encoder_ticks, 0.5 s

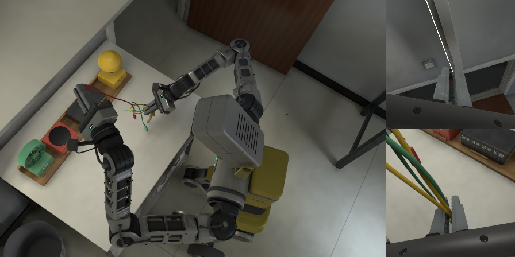R joints 47 73 -55 136 -123 52 -153, 423 -182 135, 59 42 -69, 60 -80 2, 6. L joints 98 22 -29 88 62 -65 77, 523 62 652, 74 -67 7, -38 -33 86, 7. Torso joints 331. Base. Camera 214 473 1516, 0 -42 -91, -96 -27 12
2588,2883,1426,3590,653,2635,312,6,3157,2294,1715,3055,2749,1314,2929,7,331,0,0,2048

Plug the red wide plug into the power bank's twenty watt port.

2573,2965,1422,3605,730,2600,237,6,3178,2319,1740,3009,2805,1309,2828,0,331,0,0,2048
